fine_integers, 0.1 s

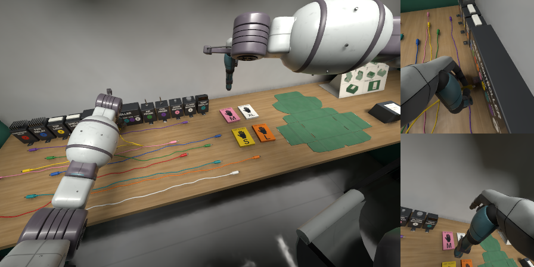R 663 -412 369, 29 -19 -94, 77 -53 35, 85, tips 21 -14 152, 22 129 153, 9 54 93. L 926 78 36, 34 -39 -86, -11 -92 37, 0, tips 25 -43 133, 27 -71 135, 8 -56 79. Base. Head -27 47. Camera 180 -36 656, 61 -31 -73, -45 -89 0
66307,-41201,36871,24924,13196,2444,8533,2141,-1381,15184,2165,12946,15256,887,5438,9341,92551,7839,3573,26972,-600,5127,0,2494,-4331,13310,2700,-7097,13548,846,-5597,7869,0,0,0,-4705,8209

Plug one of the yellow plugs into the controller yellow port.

66329,-41222,36856,24925,13200,2446,8555,2125,-1353,15192,2164,12945,15256,889,5437,9331,93839,7280,3677,26919,-840,5139,0,2585,-4859,13089,2731,-6634,13329,848,-5606,7870,-11,2,0,-4696,8206
